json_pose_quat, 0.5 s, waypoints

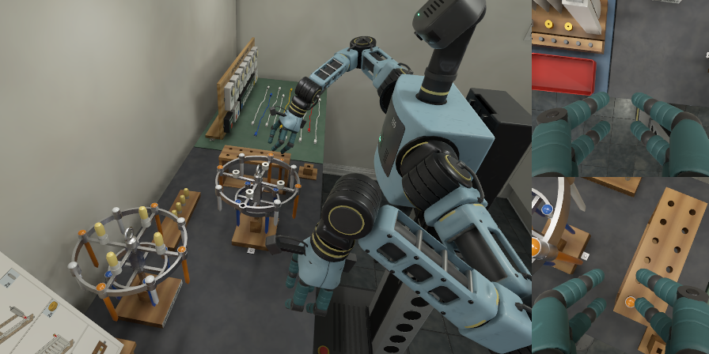R 425 -214 234, 38 17 -91, 41 -91 0, 33, tips 19 -24 131, 19 24 131, -19 24 131, -19 -24 131. L 300 439 351, 20 1 -98, 10 -100 1, 23, tips 18 19 131, 19 -19 131, -19 -19 131, -19 20 131. Base. Camera 328 766 854, 10 -78 -61, -99 -17 4
{"right": {"position": [0.425, -0.214, 0.234], "rotation": [0.045, -0.955, -0.202, -0.211], "gripper": 0.033, "thumb": [0.019, -0.024, 0.131], "index": [0.019, 0.024, 0.131], "middle": [-0.019, 0.024, 0.131], "ring": [-0.019, -0.024, 0.131]}, "left": {"position": [0.300, 0.439, 0.351], "rotation": [0.000, 0.994, 0.049, 0.100], "gripper": 0.023, "thumb": [0.018, 0.019, 0.131], "index": [0.019, -0.019, 0.131], "middle": [-0.019, -0.019, 0.131], "ring": [-0.019, 0.020, 0.131]}, "base": [0.000, 0.000, 0.000]}

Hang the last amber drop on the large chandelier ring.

{"right": {"position": [0.420, -0.236, 0.205], "rotation": [0.054, -0.944, -0.248, -0.212], "thumb": [0.019, -0.025, 0.132]}, "left": {"thumb": [0.018, 0.020, 0.131], "middle": [-0.019, -0.020, 0.130]}}
